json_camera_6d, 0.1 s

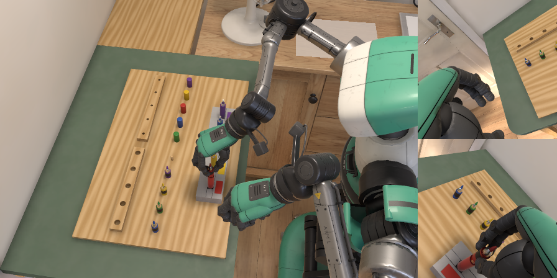R 5 77 1195, -5 65 76, -98 12 -17, 7, tips 15 34 124, 24 56 125, 6 57 125, -10 43 56, -22 42 50. L 77 152 938, 1 59 80, 100 0 -1, 42, tips 15 -18 124, 23 -75 125, 6 -75 125, -10 -40 66, -21 -39 59. Base. Camera 1121, 0 -60 -80
{"right": {"position": [0.005, 0.077, 1.195], "rotation": [0.205, 0.754, -0.624, -0.977, 0.123, -0.172], "gripper": 0.007, "thumb": [0.015, 0.034, 0.124], "index": [0.024, 0.056, 0.125], "middle": [0.006, 0.057, 0.125], "ring": [-0.010, 0.043, 0.056], "little": [-0.022, 0.042, 0.050]}, "left": {"position": [0.077, 0.152, 0.938], "rotation": [0.006, -0.805, 0.594, 1.000, 0.001, -0.010], "gripper": 0.042, "thumb": [0.015, -0.018, 0.124], "index": [0.023, -0.075, 0.125], "middle": [0.006, -0.075, 0.125], "ring": [-0.010, -0.040, 0.066], "little": [-0.021, -0.039, 0.059]}, "base": [0.000, 0.000, 0.000]}

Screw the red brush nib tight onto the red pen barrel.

{"right": {"position": [0.004, 0.074, 1.193], "rotation": [0.204, 0.755, -0.623, -0.978, 0.124, -0.169], "gripper": 0.000, "thumb": [0.016, 0.045, 0.121], "index": [0.023, 0.050, 0.124], "middle": [0.006, 0.052, 0.123], "ring": [-0.010, 0.044, 0.055], "little": [-0.021, 0.041, 0.051]}, "left": {"position": [0.076, 0.152, 0.938], "rotation": [0.006, -0.805, 0.594, 1.000, 0.001, -0.010], "gripper": 0.042, "thumb": [0.015, -0.017, 0.124], "index": [0.023, -0.075, 0.125], "middle": [0.006, -0.075, 0.125], "ring": [-0.010, -0.040, 0.066], "little": [-0.021, -0.040, 0.059]}, "base": [0.000, 0.000, 0.000]}
